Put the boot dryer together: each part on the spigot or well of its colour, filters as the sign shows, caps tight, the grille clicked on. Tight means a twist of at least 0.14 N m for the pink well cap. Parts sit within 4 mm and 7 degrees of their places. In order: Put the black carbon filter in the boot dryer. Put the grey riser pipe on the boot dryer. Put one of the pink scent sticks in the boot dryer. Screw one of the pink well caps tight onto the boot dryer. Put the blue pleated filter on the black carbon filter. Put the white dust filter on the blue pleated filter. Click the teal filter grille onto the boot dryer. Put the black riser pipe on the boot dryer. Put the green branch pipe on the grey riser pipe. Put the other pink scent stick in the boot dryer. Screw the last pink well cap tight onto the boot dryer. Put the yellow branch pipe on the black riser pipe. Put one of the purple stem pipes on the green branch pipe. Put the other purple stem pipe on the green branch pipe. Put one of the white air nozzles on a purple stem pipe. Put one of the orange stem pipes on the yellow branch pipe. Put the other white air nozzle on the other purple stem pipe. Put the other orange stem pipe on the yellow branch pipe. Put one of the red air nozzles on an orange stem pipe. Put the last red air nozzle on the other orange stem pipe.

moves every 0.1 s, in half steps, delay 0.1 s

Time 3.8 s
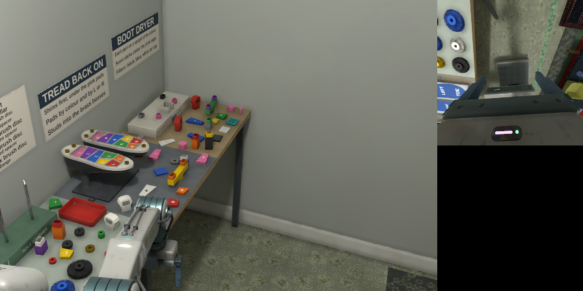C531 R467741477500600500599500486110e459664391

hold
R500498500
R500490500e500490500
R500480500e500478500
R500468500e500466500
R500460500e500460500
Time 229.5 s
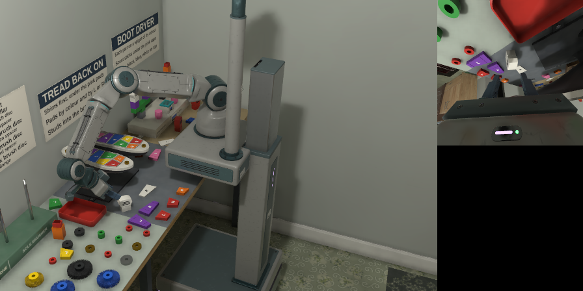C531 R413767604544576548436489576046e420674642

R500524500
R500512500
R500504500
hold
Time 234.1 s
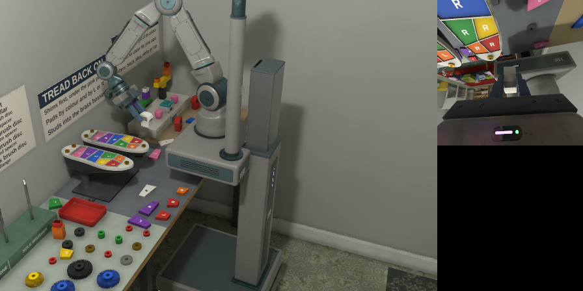C531 R433727677559576474546494588027e457620705

R502494609498546500500
R502494609498544502500
R500496609498544502500e534502547
R499498610500544502500e530506548
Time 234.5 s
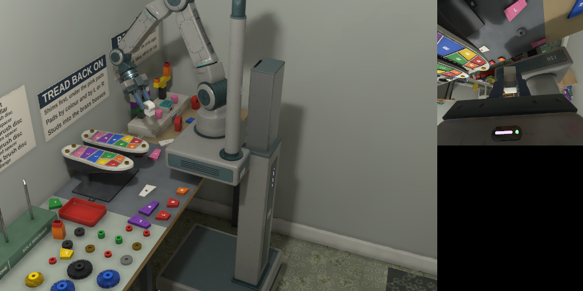C531 R434726699547576455572497569027e466618713

R497498610500544500500
R497498610500544502500
R495498611498544502500
R493498613498544502500
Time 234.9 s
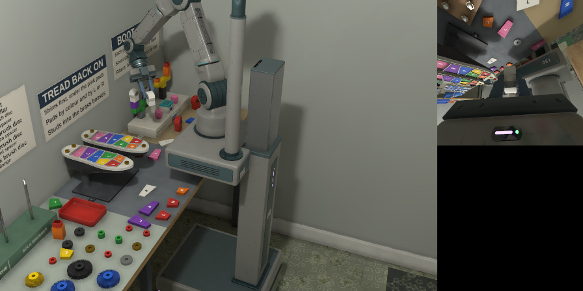C531 R433725722529576443590498543027e471620723

R493498613500542502500
R491500611500542502500
R491502611500540502500
R489502613500540502500
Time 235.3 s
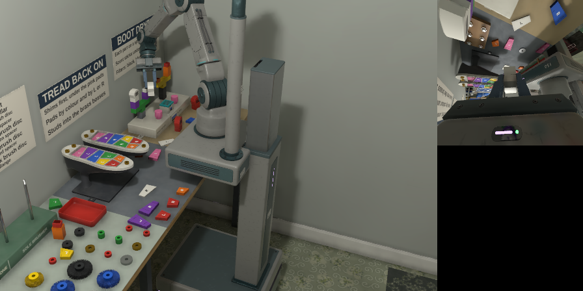C531 R432725745510576436599499514027e474624733

R487504616500538502500
R487504614500538502500e512542557
R485508612500536502500
R484512608500534502500
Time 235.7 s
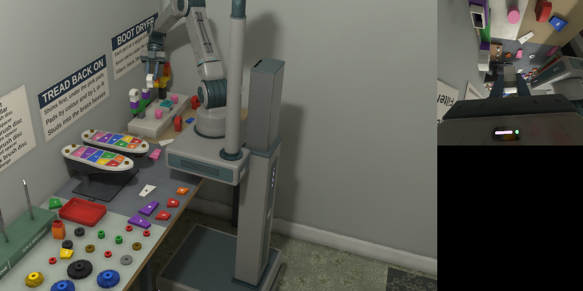C531 R429726768492576436599500487027e476632744

R485522592502528502500
R486530571502524502500
R491534540
R496534515
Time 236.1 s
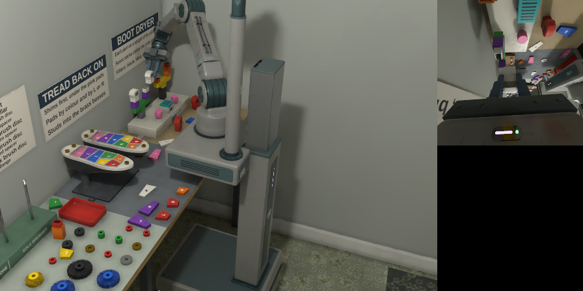C531 R427731786479577439595501469027e476642753

R498526500
R500518498500500500500
R500510498
R502506498
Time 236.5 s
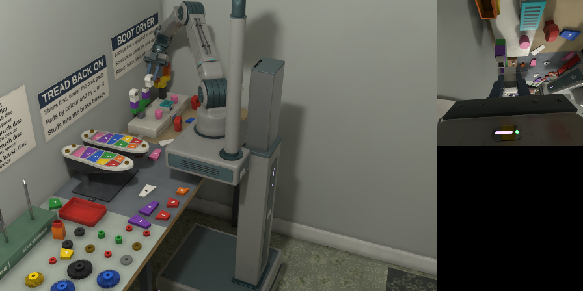C531 R426736786478577439595501468027e476645756

hold
R500500500
hold
hold
R489502504
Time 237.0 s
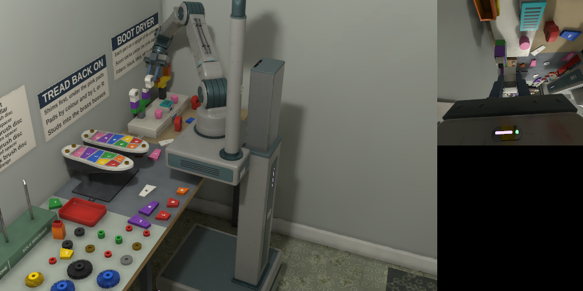C531 R426736786479577439595501468027e476646756

R479506508502502500500
R471510509
R475514508502502500500
R483518507
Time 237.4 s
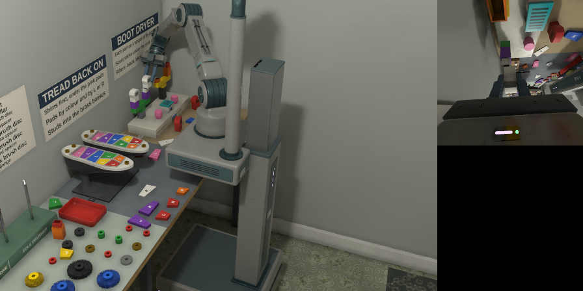C531 R422737788478577440595501467027e474648757

R492520503
R500522500
R502522498
R502520498
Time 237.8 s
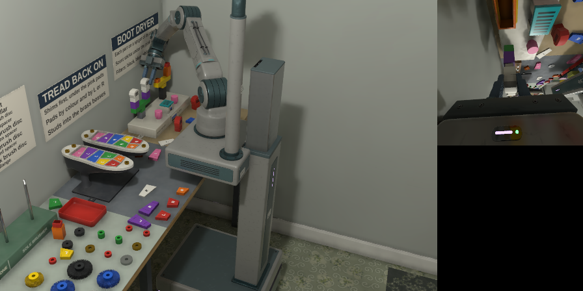C531 R421742788478577441594502467027e472651758

R500514500
R500508500
hold
hold
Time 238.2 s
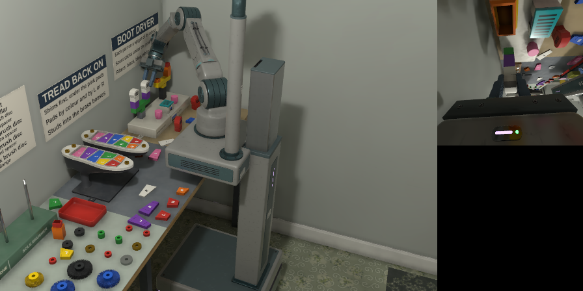C531 R421744788478577440594502467027e472652759

R500504500502500500514
hold
hold
hold
R500486500
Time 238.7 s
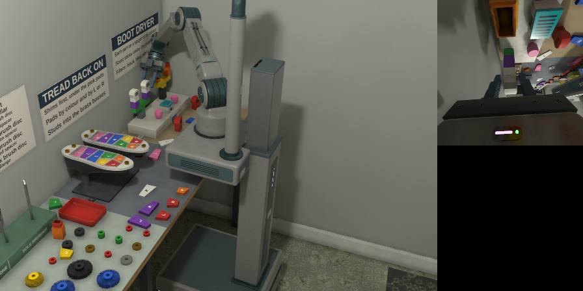C531 R421744788478578441594502467041e472652759

R500462500
R496444490
R494436475
R487446449500500500506
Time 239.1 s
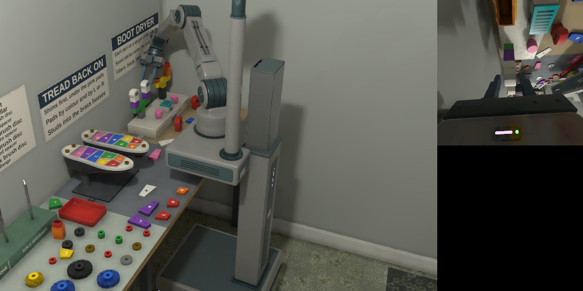C531 R421738788478578441594502467041e472648757

R482462420
R477478399
R475488389e503446449
R475492387e503454449
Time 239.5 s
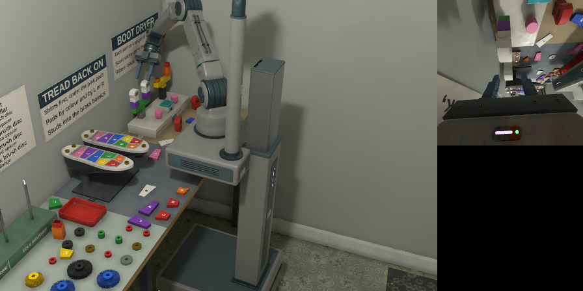C531 R417730773478578441594502467047e473637747

R474496385e499458449
R472498383
R472498385
R475498387
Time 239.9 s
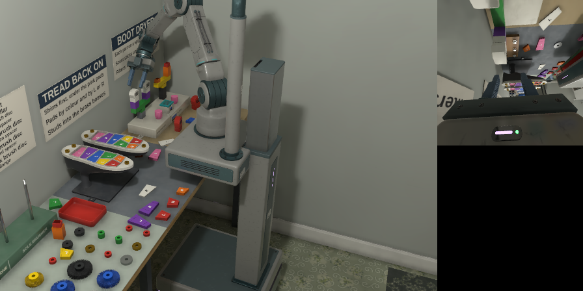C531 R412729750478578441594502467047e473628736

R475500387
R474500385
R474502385
R475500387
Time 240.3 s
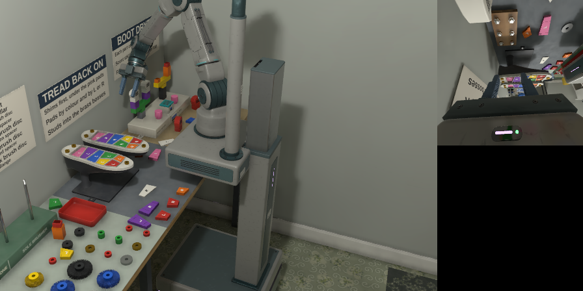C531 R406729727478578441594502467047e472622726

R475502387
R475502387500496500500
R474504385502492498500
R476504386506484497500
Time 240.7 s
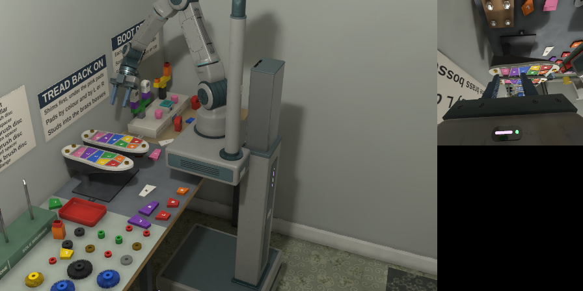C531 R401730703478578441595502468047e469619718

R478504386510474498500
R481506388512464498500
R479508388514460498500
R479508388514458500500e451514462
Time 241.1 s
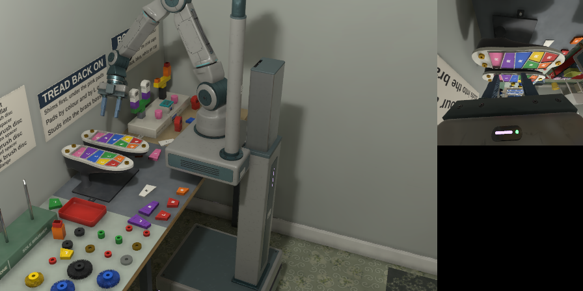C531 R396731680490582443599502484047e462618710

R479508390514458502500
R481510392516456501500
R479510392516454501500
R479510390517454503500
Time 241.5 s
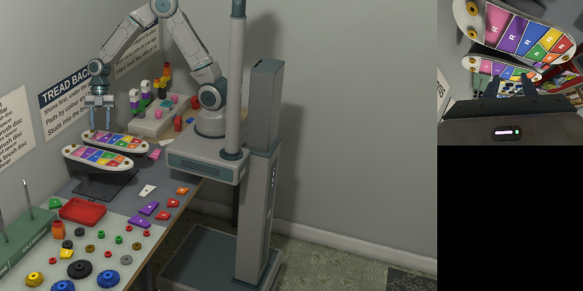C531 R392732658506587452599501515047e452622700

R477512390515454506500
R478512392516452509500
R476514393516452509500
R476516393516452509500
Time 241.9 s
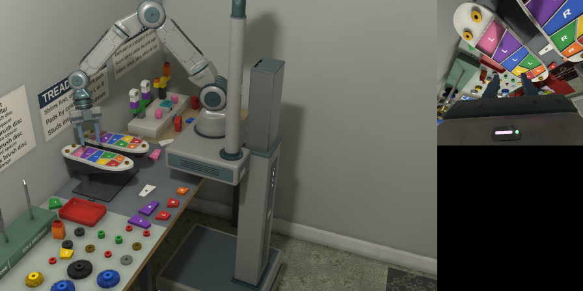C531 R387735635517593466588501547047e441628686

R476518393514452512500
R474520393513452514500
R474522395511454514500
R474528395511454514500
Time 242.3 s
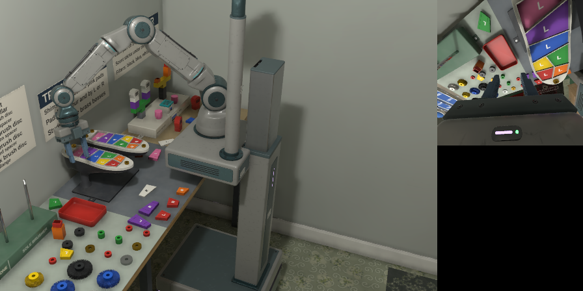C531 R382738613518597483567501574047e433637668

R472532395509454515500
R472538395507456515500e478578419
R473546399505458515500
R474558407505460515500
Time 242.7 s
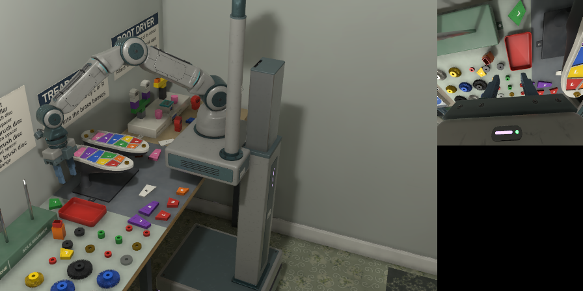C531 R376745592512599494540500592047e427651651

R478570417503462516500
R483578438502466514500
R488578464500472512500
R491566483499480508500
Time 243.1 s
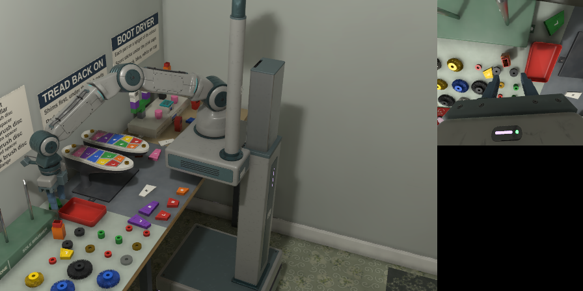C531 R372758574503600500514500599047e426669636

R497550494
R500532500
R500518502
R500508502
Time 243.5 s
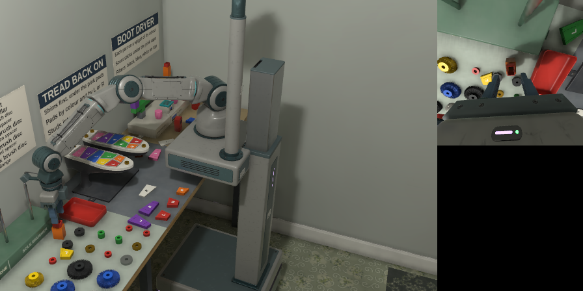C531 R371769572500600500505500600047e425676632

hold
hold
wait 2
R492514503500500500491
R489530504500502500500
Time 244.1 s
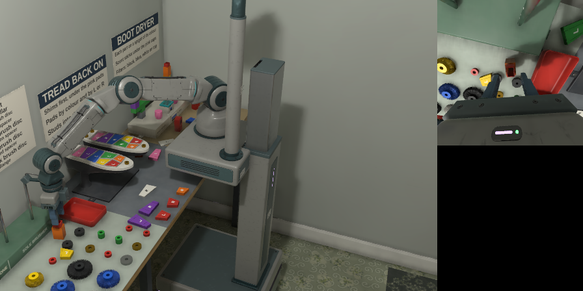C531 R371770572500600500505500600047e425677633

R490548504
R496552501
R500550500
R498538500
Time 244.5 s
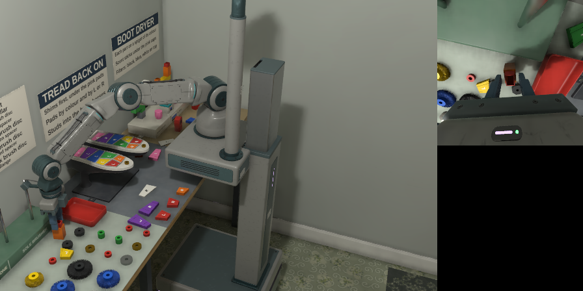C531 R369778573500600500506500600038e424683631

R500522502
hold
hold
R498498500500500500463
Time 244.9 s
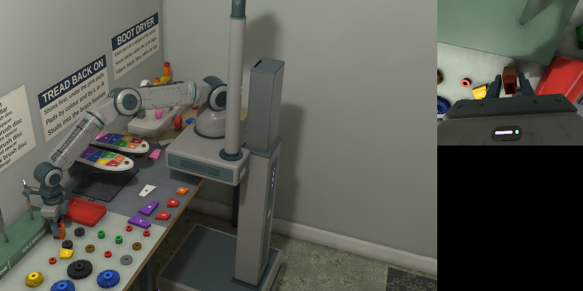C531 R369784573500600500506500600038e423687631

hold
R500500500
hold
hold
hold
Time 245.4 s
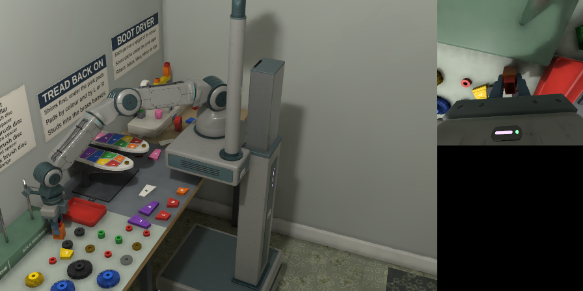C531 R369784573500600500506500600026e423687631

R500474500
R500446502
R501414508500506500500
R505402517500514500500
R509392531500518500500e508406537
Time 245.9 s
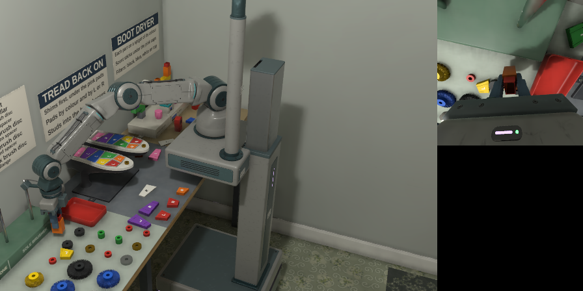C531 R369775573500600500507500600026e424680632

R514394546500518500500
R519402564502520500500
R523414577502520498500
R525426589500522498500
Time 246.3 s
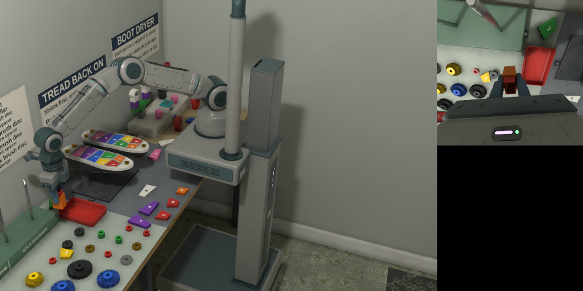C531 R371753582499600500520500598026e427660641

R525436597500522500500
R528446603500522500500
R530454604502522498500
R531460608502524498500
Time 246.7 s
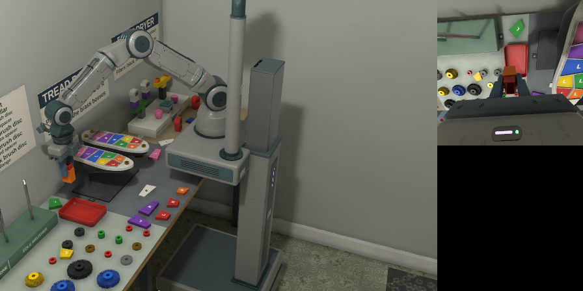C531 R377740601499600499535501594026e434640655

R529464611502524500500
R531468610500524500500
R531472610500524500500
R529474613500526498500
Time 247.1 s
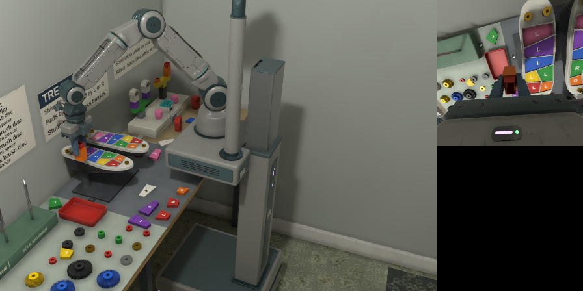C531 R383733623499600500550501586026e444627667

R529478613502526498500
R532480614502526500500
R532482614502524500500
R532482614500524500500
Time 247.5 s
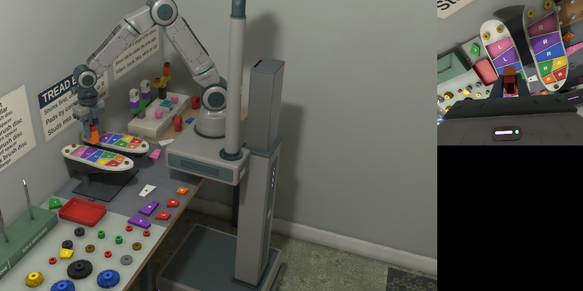C531 R389728646500600500565500576026e455619676

R530486615500526500500
R530488615500526500500
R532488614502526498500
R532488614502526498500
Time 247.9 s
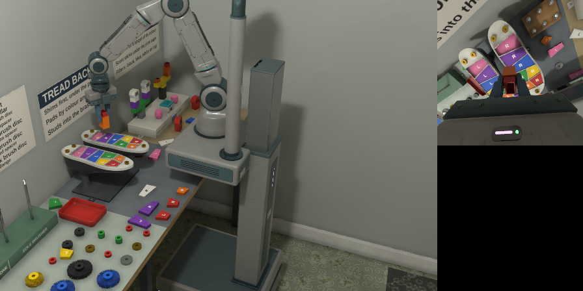C531 R396725670499600500578501563026e465613684

R532490614500526500500
R532492614500526500500
R532492614500526500500
R532494614502526500500
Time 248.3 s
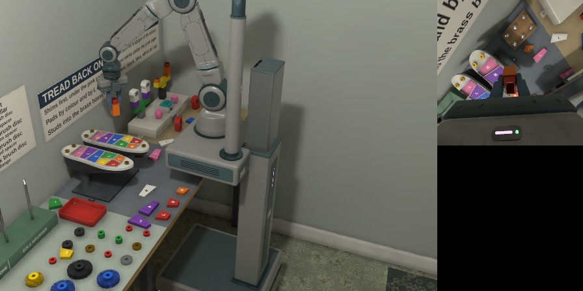C531 R403723693500600500588501547026e472611688

R530494615502526500500
R530494615502526500500
R530494615500526500500
R532496614500526500500
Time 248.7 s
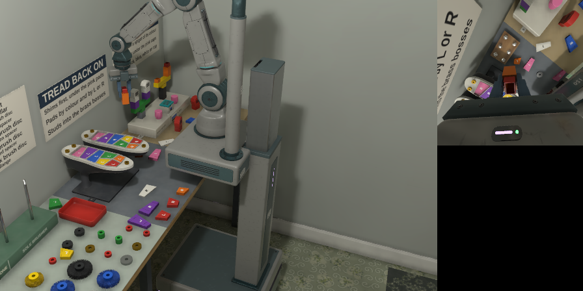C531 R409722716500600500595500530026e475610693

R532498616500526500500
R532498616502524500500e495508541
R530498615502524500500
R532500614500524500500
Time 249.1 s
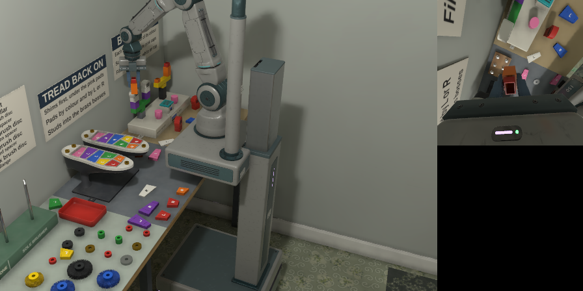C531 R416721740500600500599500513026e475611700

R532502614500524500500
R532502614500524500500
R532502614500522500500
R530504615502522500500
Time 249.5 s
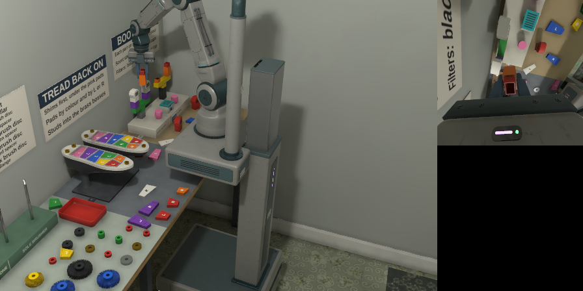C531 R422721763500600500600500495026e472614709

R530506615502522500500
R530510615500522500500
R532512614500520500500
R531516612502520500500
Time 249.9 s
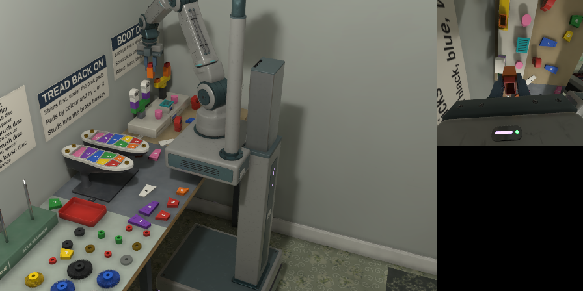C531 R429722786500600500598500480026e469620721

R530522606502518500500
R523534587500516502500
R517544564500514502500
R510544535
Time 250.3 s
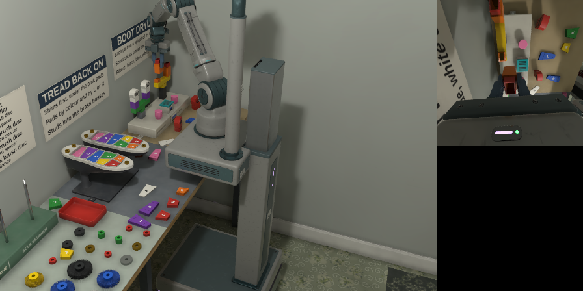C531 R435727807500600499595500468026e466630735

R504536511
R500526500
R500518498
R500510498
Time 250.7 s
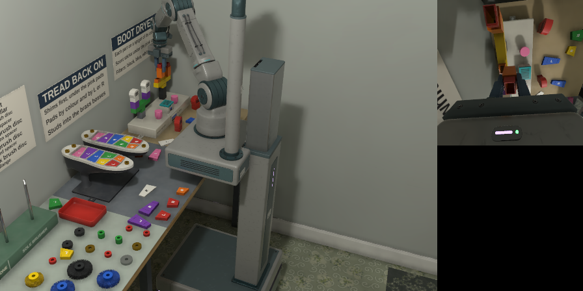C531 R436735812500600500593500464026e465634740

R500506498
hold
hold
hold
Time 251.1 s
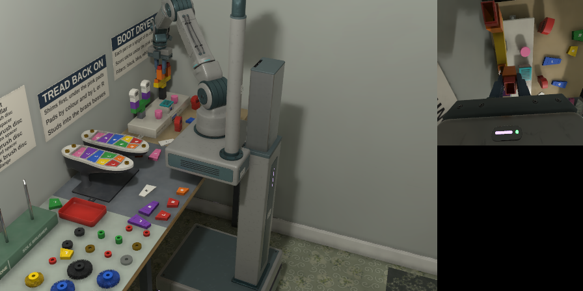C531 R436736812500600500593500464026e464635740

R491502506
R481506509
R474512513
R475514510
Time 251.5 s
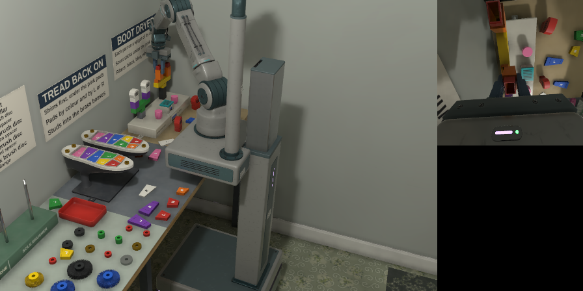C531 R433737813500600500593500464026e463636741

R485516507
R494518503
R500522500
R502524498
